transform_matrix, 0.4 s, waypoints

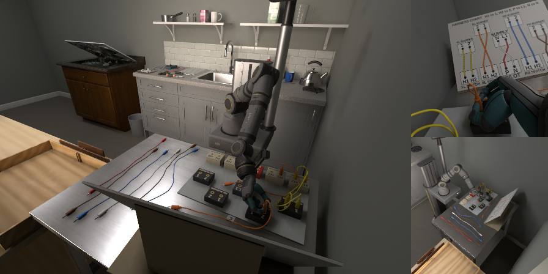R 566 291 143, 22 82 -53, 97 -26 0, 2, tips 16 29 90, 15 48 91, 5 38 52. Base. Camera 1021 322 621, -78 -40 -49, -47 88 1
matrix: 0.135 0.967 0.218 0.566 0.508 -0.256 0.822 0.291 0.851 0.000 -0.526 0.143; gripper: 0.002; thumb: 0.016 0.029 0.090; index: 0.015 0.048 0.091; middle: 0.005 0.038 0.052
base: 0.000 0.000 0.000

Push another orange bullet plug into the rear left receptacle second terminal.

matrix: 0.097 0.966 0.240 0.564 0.551 -0.253 0.795 0.290 0.829 0.055 -0.557 0.138; gripper: 0.000; thumb: 0.018 0.045 0.080; index: 0.019 0.031 0.079; middle: 0.006 0.038 0.053
